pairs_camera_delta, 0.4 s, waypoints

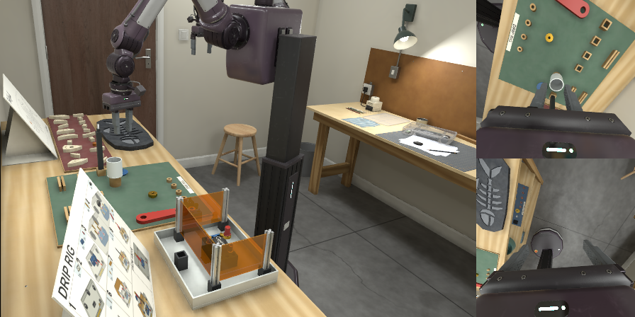R -182 -533 1896, -8 92 39, 58 -28 77, 110. L -376 -97 1245, -8 92 39, -64 25 -73, 34. Base. Camera 655, 8 -92 -39

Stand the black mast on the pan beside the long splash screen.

R: position x=+0 y=+0 z=+1 rotation rx=-0.1 ry=+0.0 rz=+0.0 | L: position x=-108 y=-42 z=+83 rotation rx=-1.7 ry=+19.8 rz=+8.1 | base forward=+0 left=+0 turn_left=+0.0
